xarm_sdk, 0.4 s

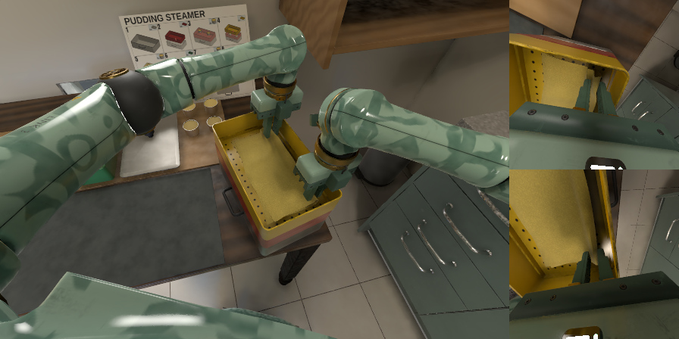R 404 -58 920, -5 6 -100, 59 -80 -8, 14. L 566 62 920, -5 6 -100, 60 -80 -8, 14. Base. Head 12 55. Camera 141 15 1353, 56 12 -82, 21 -98 0
right.set_servo_cartesian([404.2, -57.6, 920.0, -175.6, 0.4, 36.5])
right.set_gripper_position(110)
left.set_servo_cartesian([565.5, 62.3, 920.5, -175.6, 0.0, 36.9])
left.set_gripper_position(111)
base.move(0.0, 0.0, 0.0)
head.move(12.1, 54.9)

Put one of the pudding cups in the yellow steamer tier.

right.set_servo_cartesian([405.4, -59.0, 931.2, -178.7, 0.3, 36.8])
left.set_servo_cartesian([566.9, 60.5, 932.3, -178.7, -0.1, 36.9])
base.move(0.1, -0.1, 0.0)
head.move(12.3, 54.9)
